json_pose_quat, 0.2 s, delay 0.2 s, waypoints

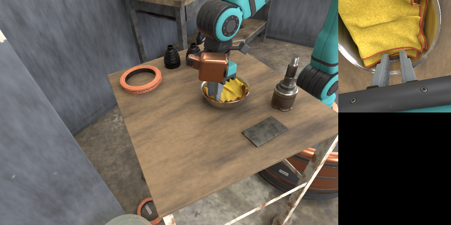R 577 256 855, 4 2 -100, -51 86 0, 19. Camera 681 778 1297, 6 -72 -69, -99 4 -13
{"arm": {"position": [0.577, 0.256, 0.855], "rotation": [0.023, -0.263, 0.965, 0.006], "gripper": 0.019}}

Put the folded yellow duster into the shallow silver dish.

{"arm": {"position": [0.578, 0.255, 0.841], "rotation": [0.021, -0.265, 0.964, 0.006]}}
